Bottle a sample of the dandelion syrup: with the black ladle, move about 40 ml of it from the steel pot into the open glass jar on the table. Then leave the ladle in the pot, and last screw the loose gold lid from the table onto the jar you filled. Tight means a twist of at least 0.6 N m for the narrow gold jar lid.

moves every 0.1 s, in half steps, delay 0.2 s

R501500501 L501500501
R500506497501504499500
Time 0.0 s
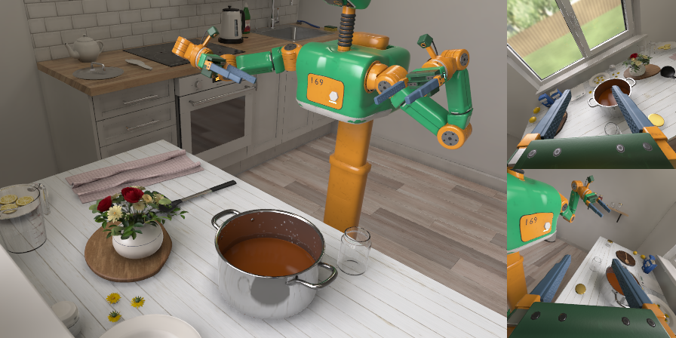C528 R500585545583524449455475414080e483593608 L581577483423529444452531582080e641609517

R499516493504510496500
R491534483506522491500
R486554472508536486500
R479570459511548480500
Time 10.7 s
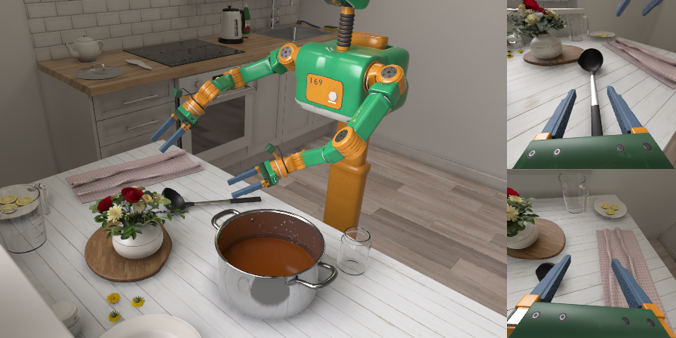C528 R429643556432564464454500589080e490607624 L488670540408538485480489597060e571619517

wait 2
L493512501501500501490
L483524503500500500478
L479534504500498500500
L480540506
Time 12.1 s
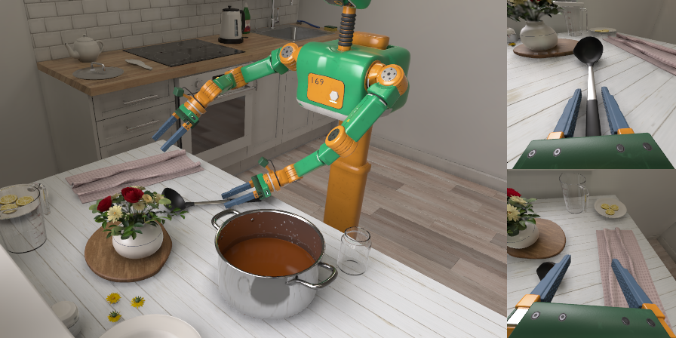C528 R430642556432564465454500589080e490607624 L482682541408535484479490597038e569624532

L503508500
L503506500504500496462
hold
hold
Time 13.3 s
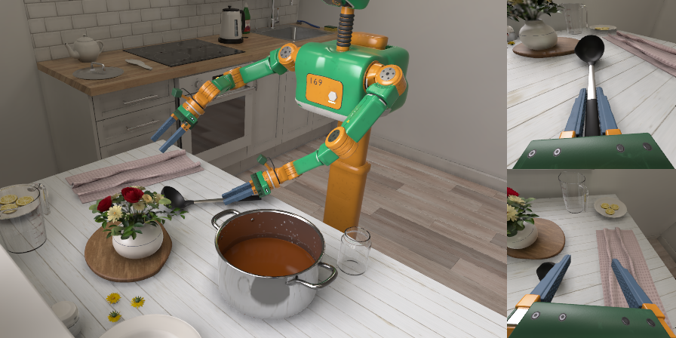C528 R429643556432564465454500589080e490607624 L483676540409539486479487597018e569621523

R504498501 L528416452527498504500
L529412442531496505500
L531408438534492505500
L529404436534486508500
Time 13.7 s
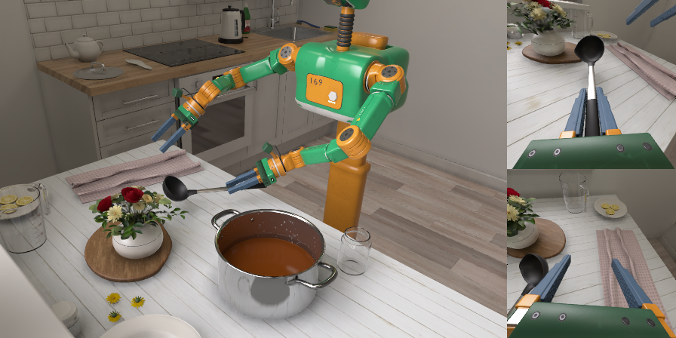C528 R429643556432564464453500589080e490606625 L489660531409541492478469592018e577611505

L525402438534480508500
L521402436531476508500
L519408435528470505500
L518416436527464504500
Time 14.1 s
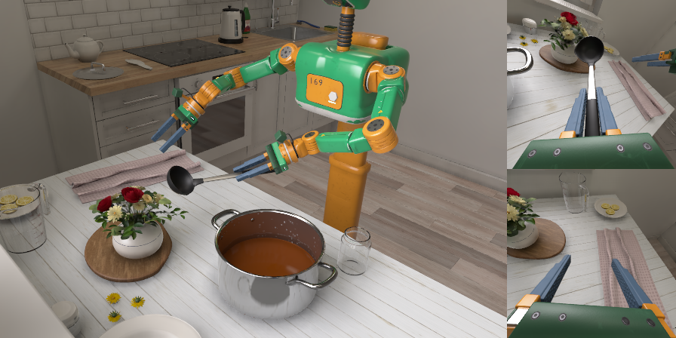C528 R429643556432564464454500589080e490606625 L494642519409542492469449580018e588598494

L519428438524460501500
L521438442521460496500
L524448442520458491500
L528458443517456489500e486454500
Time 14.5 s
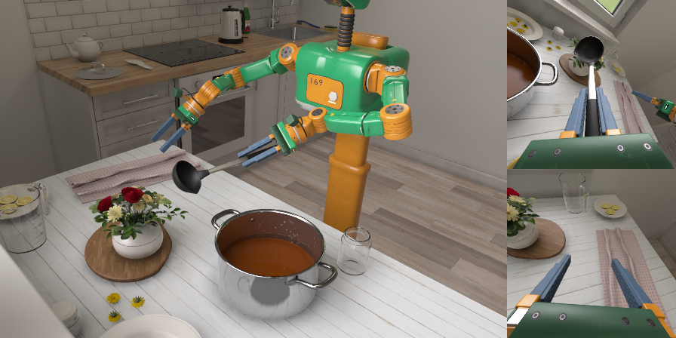C528 R429643556432564465454500589080e490606625 L497626505414546476450436559018e591588492

Re500496497 L532468445515456487500e483456503
L534474446515456484500
L536480446515458482500
L541484447517458480500
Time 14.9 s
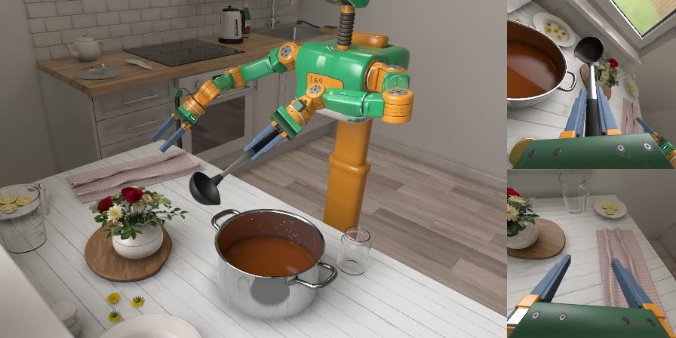C528 R429643556432564465454500589080e490606625 L503618492433560456426438528018e588579492

L542488449517460480500
L544492450515462479500
L541494456514464480500
L538494464514470483500
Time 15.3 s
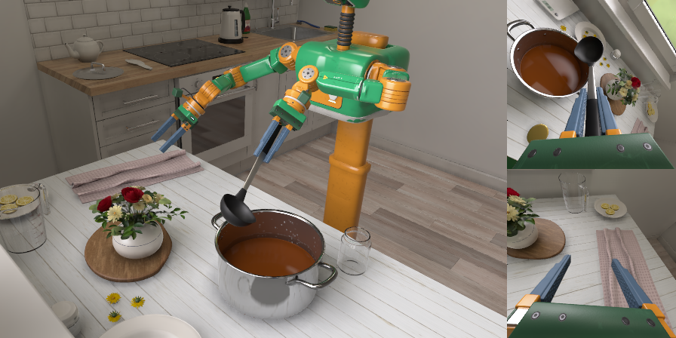C528 R429643556432564465454500589080e490606625 L510616482456574449414449500018e585574494

L527494476510478487500
L518498484504486493500
hold
L507498499500498500500
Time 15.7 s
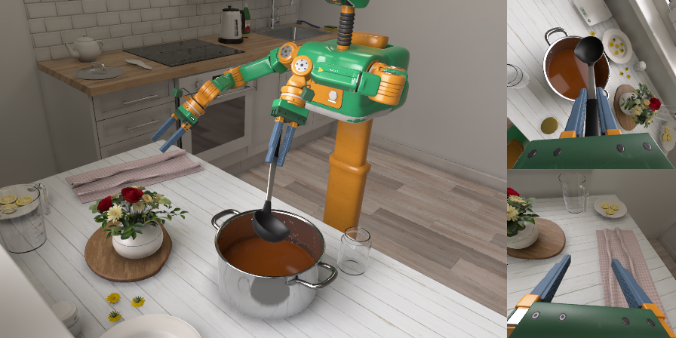C528 R429643556432564465454500589080e490606625 L516615474476583449411461479018e581572495

hold
hold
hold
hold
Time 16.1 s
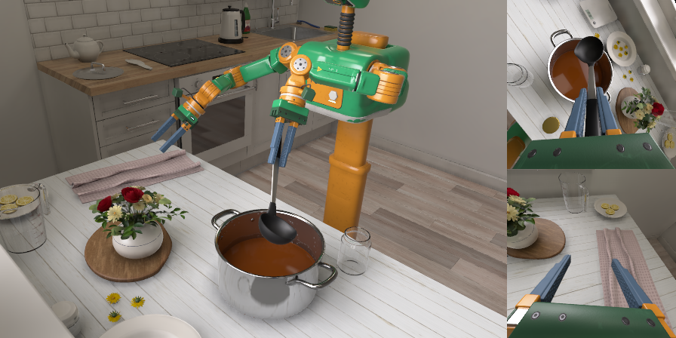C528 R429643556432564465454500589080e490606625 L517615474477583449411461477018e581571495

L504500501
L506500500
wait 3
L504514499500500503500
L507530496500500508500
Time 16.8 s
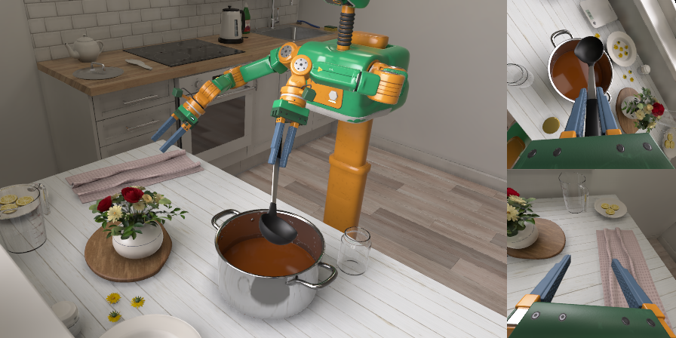C528 R429643556432564465454500589080e490606625 L517615474477583449411461477018e582572495

L513554490501502513500
L515572487503502517500
L515582484504500518500
L515582487504500518500
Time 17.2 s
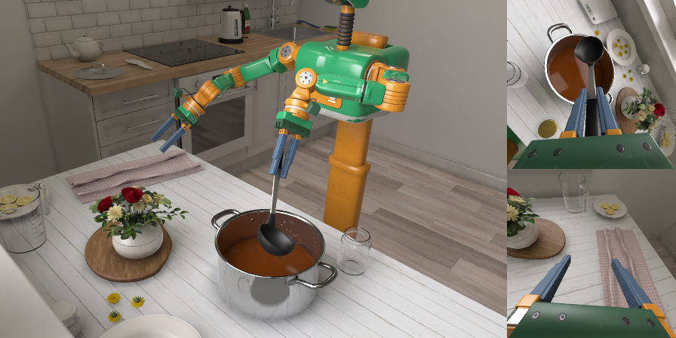C528 R429643556432564464454500589080e490606625 L519628471467581451415452477018e588578492

L513570493504500516500
L510558496503500508500
L506546497500500503500
L504538499
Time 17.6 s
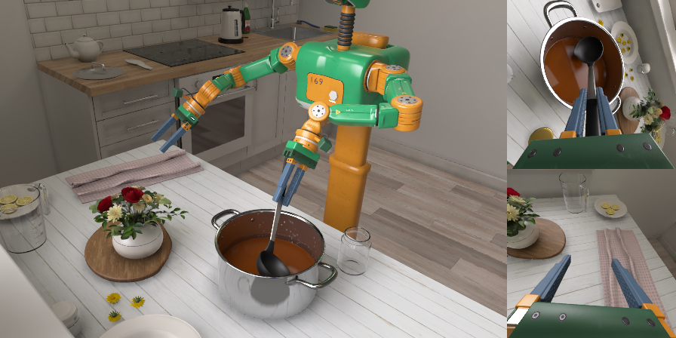C528 R429642556432564465454500589080e490606625 L520641470460579454420445476018e595587491

L503530500500502497500
L504524501500506494500
L504516501499510487500
L506508500498514482500e483486500
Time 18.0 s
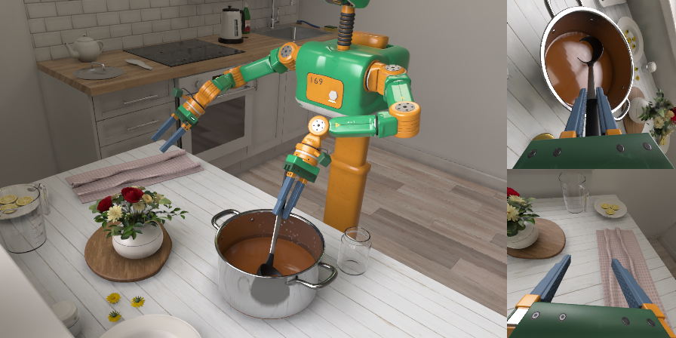C528 R429643556432564465454500589080e490606625 L521649470461580455418447479018e595591491

L506504500500516480500
L504502501498516482500
L504500501497514483500
L504498501499510487500
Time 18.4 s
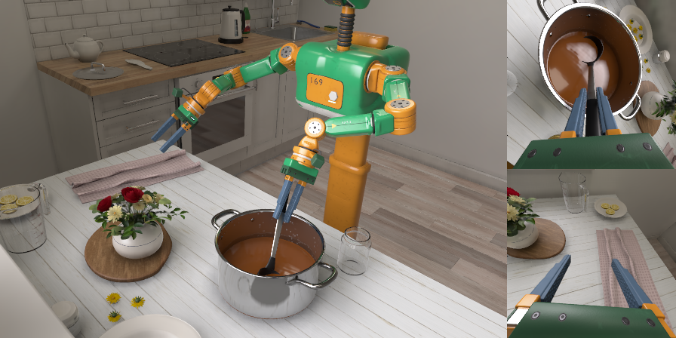C528 R429643556432564465454500589080e490606625 L521650469467584458410459488018e592588492

L504494501499506493500
L504486501
L504474501500502500500
L503464500
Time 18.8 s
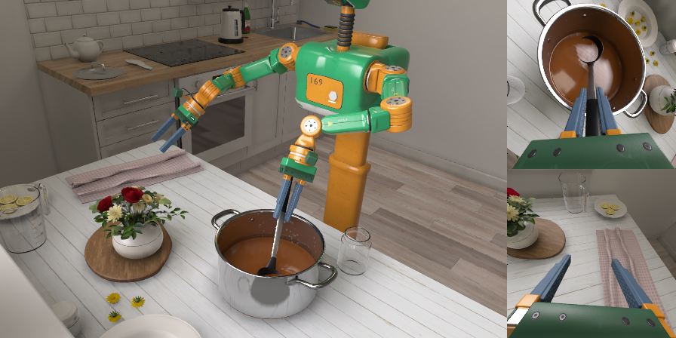C528 R429643556432564465454500589080e490606625 L522649469470586458407464493018e590587492

L501460501
L501460501
L501464504
L501466504
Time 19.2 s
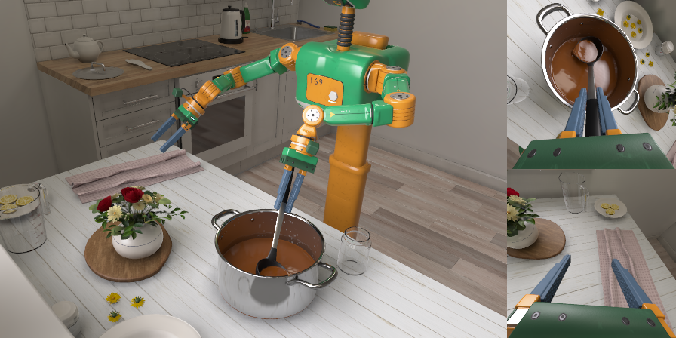C528 R429643556432564465454500589080e490606625 L522640469471586459407465493018e591583491

L501468507
L501470507
L501474507
L500476506
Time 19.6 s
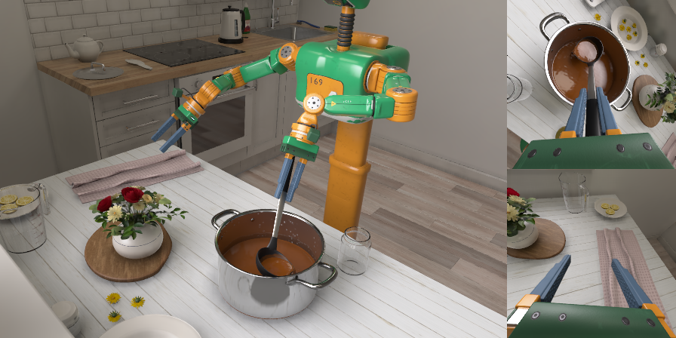C528 R429643556432564465454500589080e490606625 L522634470471586458407465493018e591580491

L501482504
L503486503
L503488503499502499500
L504488504499506493500
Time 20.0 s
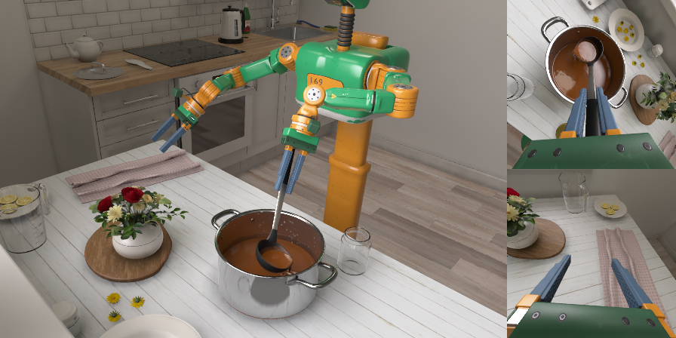C528 R429643556432564465454500589080e490606625 L522630471471586458407465493018e591578492

L504482507497512486500
L504474510496518482500
L506468511493520479500
L506466511491522477500
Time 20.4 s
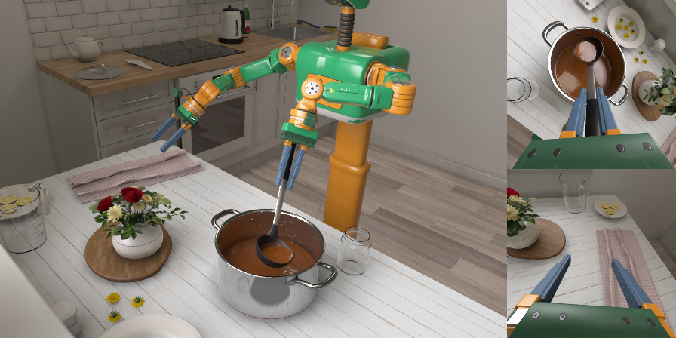C528 R429643556432564465454500589080e490606625 L522627472476588459403474502018e588576492

L507468510494522477500
L507468510494520477500
L506468508493520479500
L506470508494520480500
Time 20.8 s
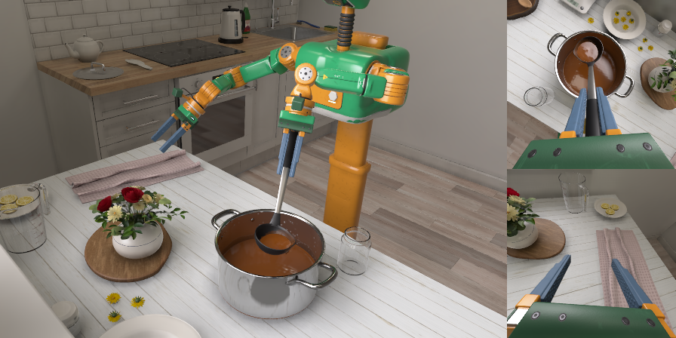C528 R429643556432564465454500589080e490606625 L523620474485590458402492518018e583571495

L506478506496516484500
L504486504496510490500
L504492501
hold
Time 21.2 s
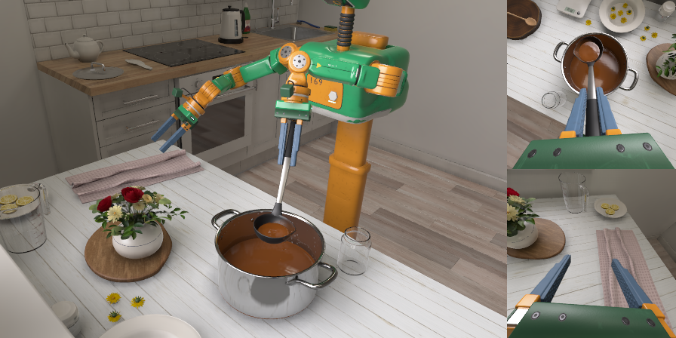C528 R429643556432564465454500589080e490606625 L524615475491590456404505529018e580568497

hold
hold
L504500501
hold
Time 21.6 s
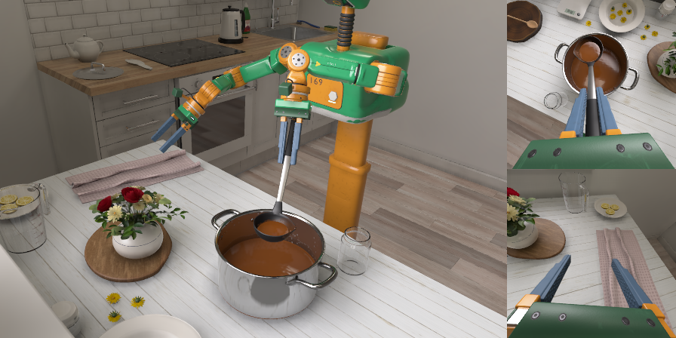C528 R429643556432564465454500589080e490606625 L524615475492590456405505529018e580567497

hold
hold
hold
hold
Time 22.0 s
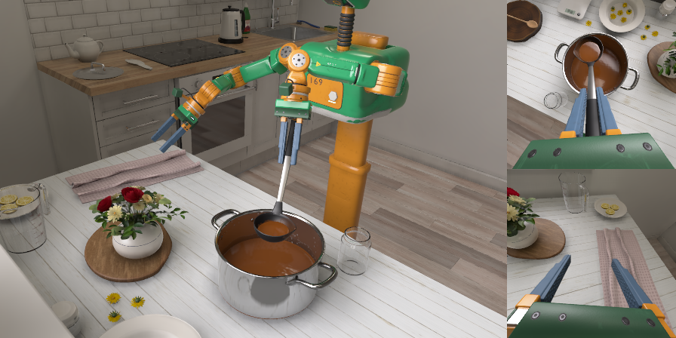C528 R429643556432564465454500589080e490606625 L524615475492590456404505529018e580568497

hold
hold
hold
hold
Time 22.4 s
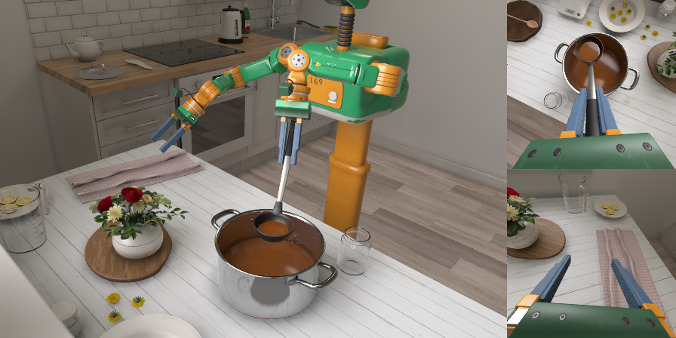C528 R429643556432564465454500589080e490606625 L524615475492590456404505529018e580568497

hold
hold
hold
hold
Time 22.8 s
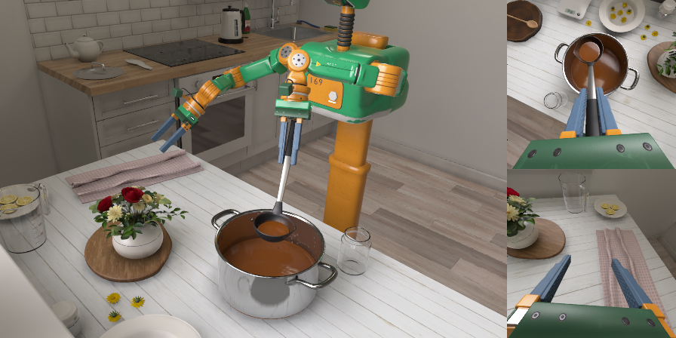C528 R429643556432564465454500589080e490606625 L524615475492590456404505529018e580568497

hold
L506488503
L507476504500498500500
L507462507500492500500
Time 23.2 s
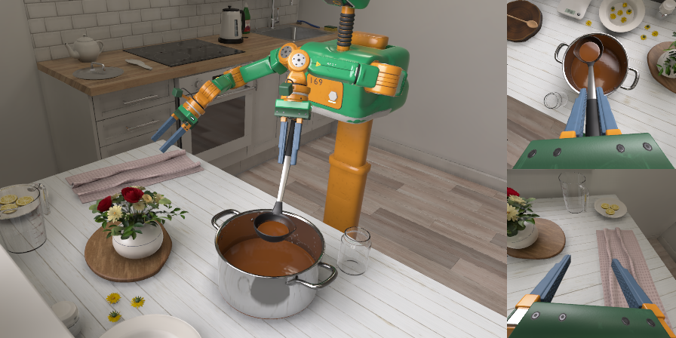C528 R429643556432564465454500589080e490606625 L524614475491590456404505529018e580567497

L506454508500486500500e483472520
L503452506497480500500
L500460503497474500500
L499478504499470501500
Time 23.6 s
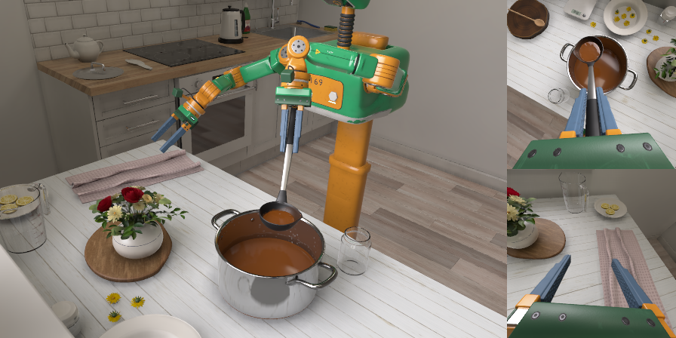C528 R429643556432564465454500589080e490606625 L525605476497590456402506519018e577562501

L503498506499466501500
L509514508499464501500
L516524513499464501500e482506510
L521530518499466501500e492500506
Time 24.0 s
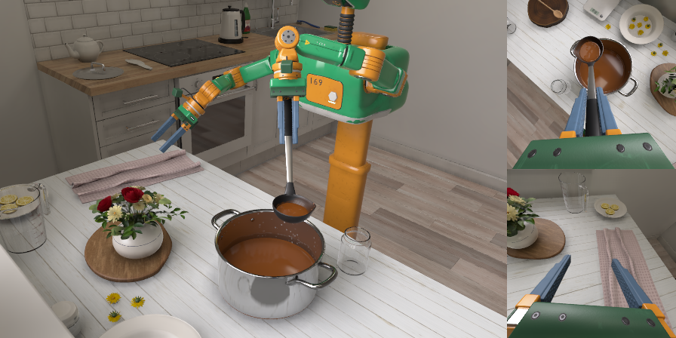C528 R429643556432564465454500589080e490606625 L525604478509590456401506490018e570561506

L527532524499466501500e493502501
L531534528501466501500e499504499
L534538528501468501500e504500496
L540538525500474500500e511498491
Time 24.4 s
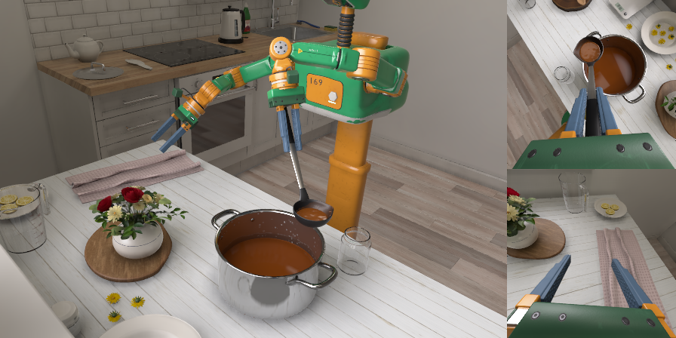C528 R429643556432564465454500589080e490606625 L529611482519589459405505468018e570562506

L543534520500480500500e517502486
L540530514501488499500e518506484
L537526508
L528518505500498500500
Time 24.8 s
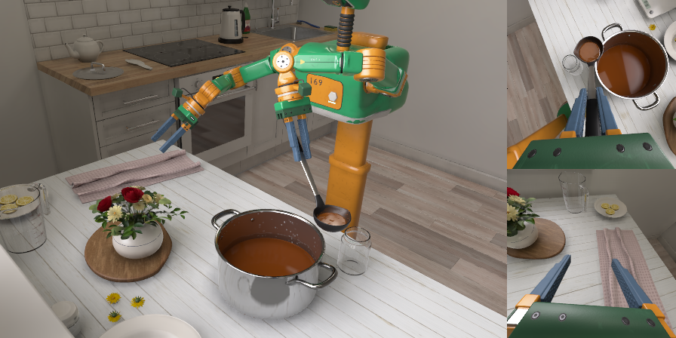C528 R429643556432564464454500589080e490606625 L537618486524589463411505454018e574562503

L520510503
hold
hold
hold
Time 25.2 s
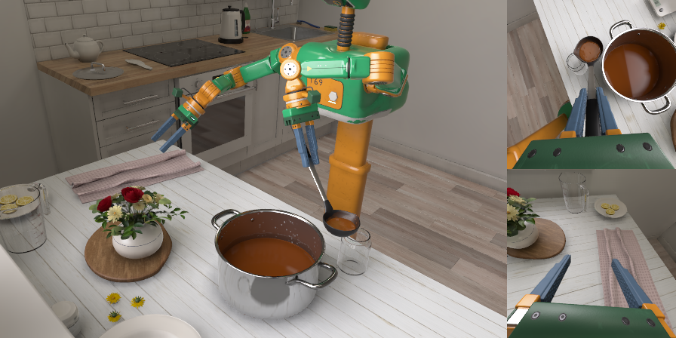C528 R429643556432564465454500589080e490606625 L541621487525590463412505453018e577562500

hold
hold
hold
hold
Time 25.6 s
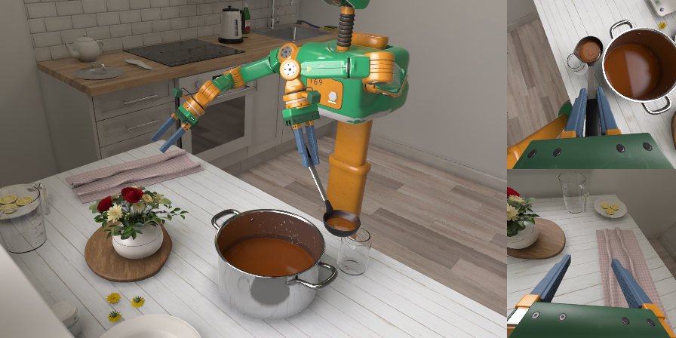C528 R429643556432564465454500589080e490606625 L541621487525590463412505453018e577562501

hold
L506500500499498501500
L506502500494494506500
L510504499490488510500
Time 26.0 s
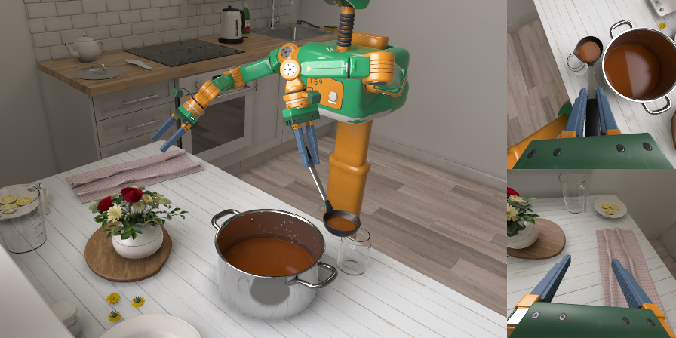C528 R429643556432564465454500589080e490606625 L541621487525590463412505453018e577562500

L513508499487484513500
L513508499486480517500
L511508497485480518500
L511508497486480517500
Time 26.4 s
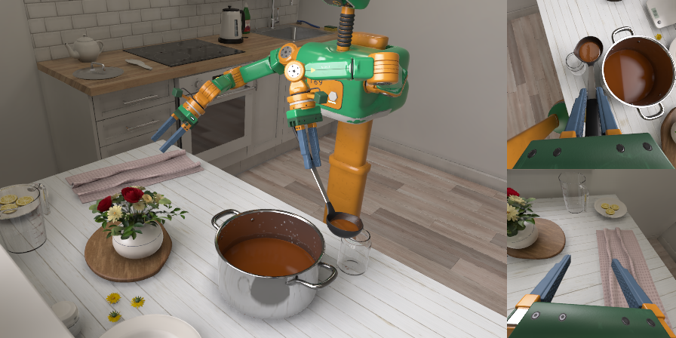C528 R429643556432564465454500589080e490606625 L543623486520589458418491444018e581562499

L513508499485480516500
L510506499486484514500
L507504501486486514500
L507502501486486511500
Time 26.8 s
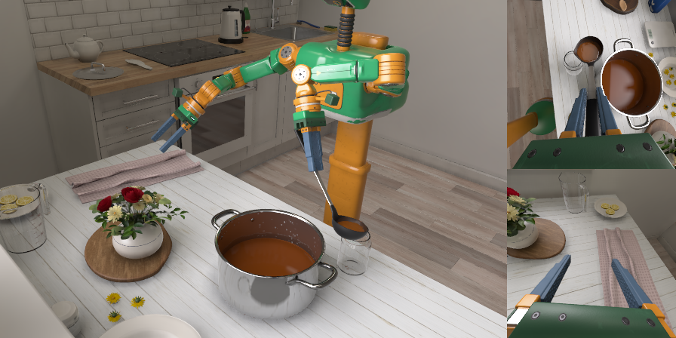C528 R429643556432564465454500589080e490606625 L544625486514586451428474435018e583562498

L507502501486486511500
L506502503486488511500
L507504504485488510500
L507504504486488509500
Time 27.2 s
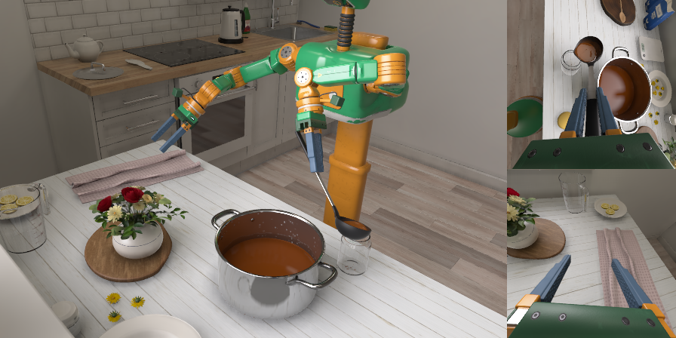C528 R429643556432564465454500589080e490606625 L545626486511581442439459432018e583562498

L504504504486488509500
L504504504485488510500e483496509
L506504506483490511500
L507506507483490509500
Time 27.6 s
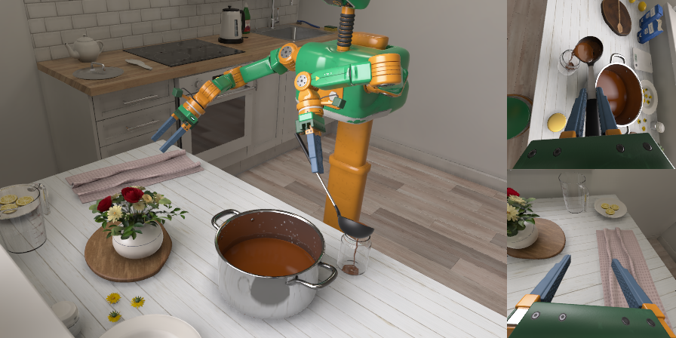C528 R429643556432564465454500589080e490606625 L546627486510575434449447432018e580563499

L506508508483490509500
L504506507485490510500e473502516
L504506507486492509500e473494519
L504504504489494506500e479496516
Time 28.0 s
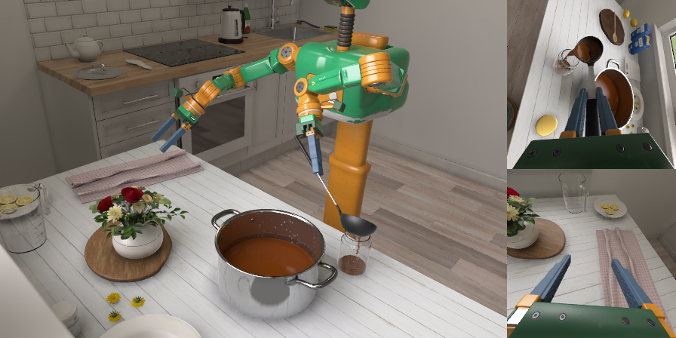C528 R429643556432564465454500589080e490606625 L546628488510567426458436436018e574563502

L504502504493496504500
hold
hold
hold
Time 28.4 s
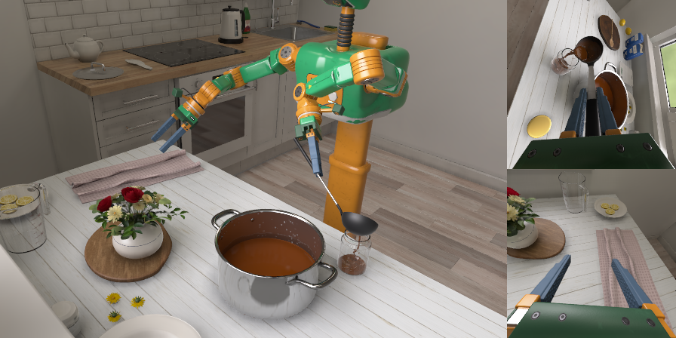C528 R429643556432564465454500589080e489606625 L546629489510564424461432438018e571563504

L503500500
L503500500497500500500
hold
hold
